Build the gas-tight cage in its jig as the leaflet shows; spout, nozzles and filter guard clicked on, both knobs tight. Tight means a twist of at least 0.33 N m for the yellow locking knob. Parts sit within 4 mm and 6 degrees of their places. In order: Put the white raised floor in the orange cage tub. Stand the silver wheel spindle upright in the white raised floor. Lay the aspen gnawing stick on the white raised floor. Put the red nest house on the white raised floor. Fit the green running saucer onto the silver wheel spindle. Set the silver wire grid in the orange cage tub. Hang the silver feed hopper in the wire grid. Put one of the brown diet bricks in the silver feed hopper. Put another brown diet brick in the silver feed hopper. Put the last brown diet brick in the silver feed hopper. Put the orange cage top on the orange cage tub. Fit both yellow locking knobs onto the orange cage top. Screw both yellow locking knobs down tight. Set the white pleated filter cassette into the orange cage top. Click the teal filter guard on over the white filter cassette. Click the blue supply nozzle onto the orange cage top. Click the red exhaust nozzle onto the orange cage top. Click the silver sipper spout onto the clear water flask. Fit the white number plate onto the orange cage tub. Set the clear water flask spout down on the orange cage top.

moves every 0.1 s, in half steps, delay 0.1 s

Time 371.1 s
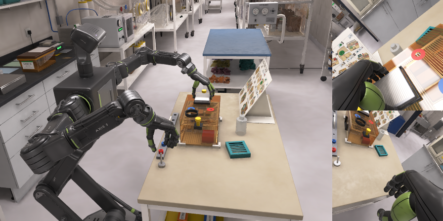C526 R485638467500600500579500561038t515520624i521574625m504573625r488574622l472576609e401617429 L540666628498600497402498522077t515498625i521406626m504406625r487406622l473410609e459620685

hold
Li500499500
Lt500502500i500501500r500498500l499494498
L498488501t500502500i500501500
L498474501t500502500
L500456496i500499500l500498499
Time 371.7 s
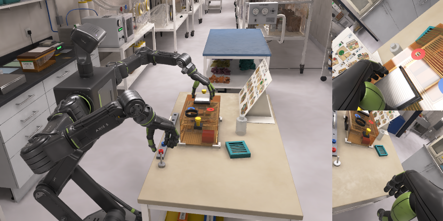C526 R485638467500600500579500561038t515520624i521574625m504573625r488574622l472576609e401617429 L540665629497600497402498522085t515503625i521403626m504403625r487402622l472403606e459620685

L505442487t500501500r501500500
L519442459500496500500t500508499i500492499m500492500r501493500l500494497e539470474
L538456422502492499500l500494497
L552474396502490499500r500494500
L558492384502488499500l500498499
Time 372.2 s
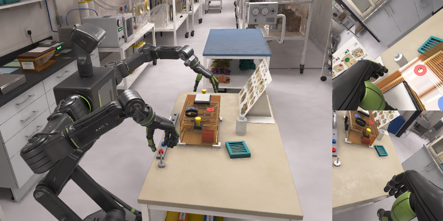C526 R485638467500600500579500561038t515520624i521574625m504573625r488574622l472576609e401617429 L546652617498600498402498518096t515510624i521395625m504396625r488395622l472397603e473613674

L557506383502488499500
L554516386502488499500e577482398
L553526389501488497500e568490393
L552534391501488497500e561502387
L552548396501488497500
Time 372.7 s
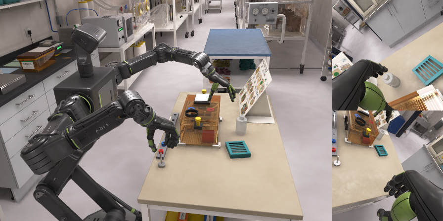C526 R485638466500600500579500561038t515520624i521574625m504573625r488574622l472576609e401617429 L560655589498600499400498508096t515511623i521396625m504395625r488394622l472396603e490609652

L550560401501490497500
L544576412501492497500
L537590426501492497500
L527606448499494498500e514556417
L516616471499496498500
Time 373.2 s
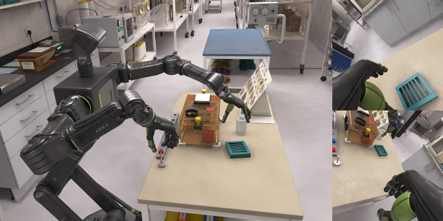C526 R485638466500600500579500561038t515520624i521574625m504573625r488574622l472576609e401617429 L573673563499600501400499499096t515511623i521396625m504395625r488394622l472396603e500618622

L508606492
L501580502
L498546505
L497518503
hold
